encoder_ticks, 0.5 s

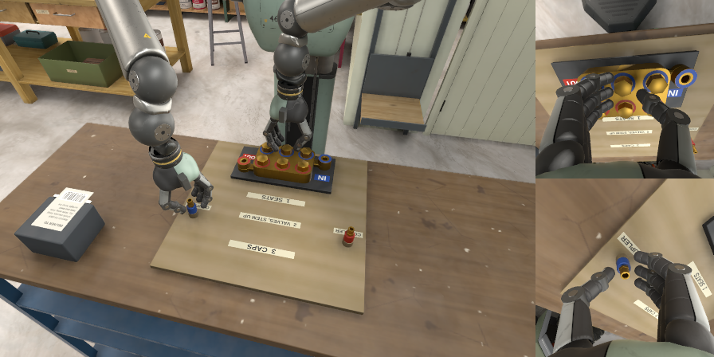R joints 107 21 -126 80 -62 27 8, 596 -160 61, -9 7 -99, -78 62 11, 29, tips 0 -24 145, 23 22 146, 0 22 147, -23 21 146. L joints 114 13 -114 126 -61 8 102, 368 26 88, 1 -1 -100, 15 99 -1, 33, tips 0 26 145, 23 -24 147, 0 -24 146, -23 -24 147. Torso joints 743. Base. Camera 1013 140 618, -68 -18 -71, -24 97 -2
3264,2286,613,2956,1341,2350,2137,29,0,-24,145,23,22,146,0,22,147,-23,21,146,3344,2191,753,3483,1349,2135,3208,33,0,26,145,23,-24,147,0,-24,146,-23,-24,147,743,0,0,2048

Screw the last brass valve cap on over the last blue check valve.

3264,2284,612,2953,1341,2352,2135,28,0,-24,145,23,22,146,0,22,147,-23,21,147,3297,2198,775,3473,1311,2108,3846,31,0,24,145,23,-22,147,0,-23,146,-23,-22,147,742,0,0,2048
